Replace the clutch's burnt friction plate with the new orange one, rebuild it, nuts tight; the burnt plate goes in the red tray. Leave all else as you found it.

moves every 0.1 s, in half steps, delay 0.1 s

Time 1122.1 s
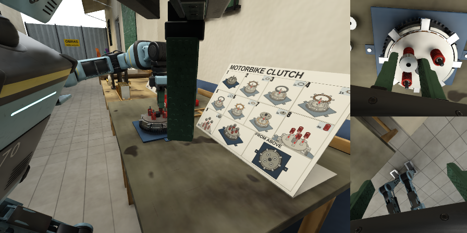C521 R501513266500600501486501401110e465493206 L487551418500600500536500407032e427512466

Re500502500 L500500500500386500500e498492500
L500500500500388500500
L500500500500388500500
L500500500500388500500e496490500
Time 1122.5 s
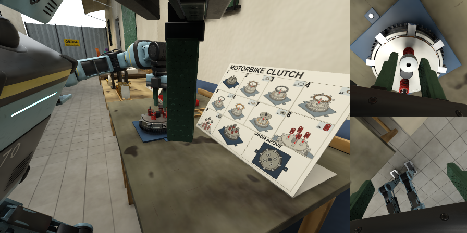C521 R501513266500600501486501401110e465493206 L487551418500600500593500464032e427510466

L500500500502386500500
L500500500502394500500
L500500500500434500500
L500500500500476500500
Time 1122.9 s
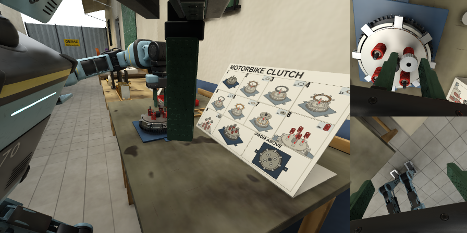C521 R501513266500600501486501401110e465493206 L487551418500600500591500540032e427509466

hold
L500500500500500500478
hold
hold
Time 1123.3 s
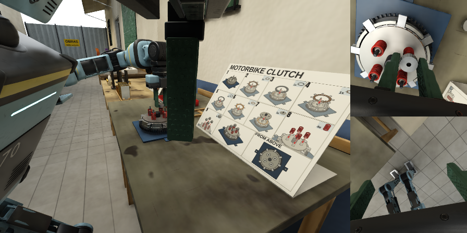C521 R501513266500600501486501401110e465493206 L487551418500600500590500545023e427509466

hold
L500500500500508500500
L500500500500546500500
L500500500500588500500
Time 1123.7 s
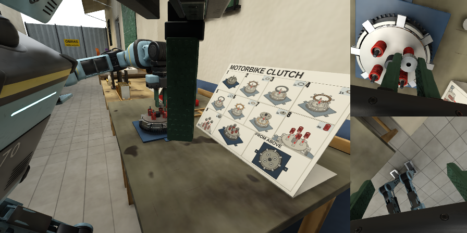C521 R501513266500600501486501401110e465493206 L487551418500600500592500539022e427509466

L500500500500608500500e500502500
L500500500498612500500
L500500500498614500500
L500500500498614500500e500504500
